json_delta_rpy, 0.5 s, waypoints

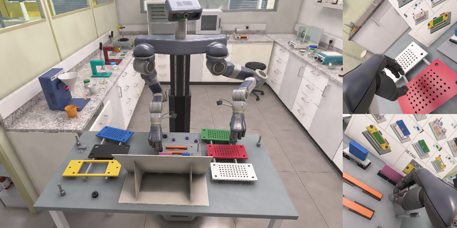R 374 -112 60, 4 4 -100, 100 0 4, 0, tips 15 38 124, 24 54 125, 6 51 124, -10 43 56, -22 42 51. L 381 280 141, 0 0 -100, -98 18 0, 26, tips 15 -26 124, 23 -67 125, 6 -67 125, -10 -40 66, -21 -39 60. Base. Camera 1283 -4 854, -85 -4 -52, -3 100 -2

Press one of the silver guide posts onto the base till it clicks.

{"right": {"position": {"x": 0.2, "y": 0.8, "z": -19.3}, "thumb": {"thumb_x": 1.1, "thumb_y": 13.5, "thumb_z": -4.8}, "index": {"index_x": -1.9, "index_y": -6.9, "index_z": -2.8}, "middle": {"middle_x": -0.4, "middle_y": -4.8, "middle_z": -2.5}, "ring": {"ring_x": 0.0, "ring_y": -0.2, "ring_z": 0.1}, "little": {"little_x": 0.6, "little_y": -0.4, "little_z": 0.0}}, "left": {"position": {"x": -1.7, "y": 0.1, "z": 0.7}, "thumb": {"thumb_x": 0.1, "thumb_y": 0.1, "thumb_z": 0.0}, "index": {"index_x": 0.0, "index_y": -0.1, "index_z": 0.0}, "middle": {"middle_x": 0.0, "middle_y": -0.1, "middle_z": 0.0}, "ring": {"ring_x": 0.0, "ring_y": 0.0, "ring_z": -0.4}, "little": {"little_x": 0.4, "little_y": -0.5, "little_z": -0.4}}}
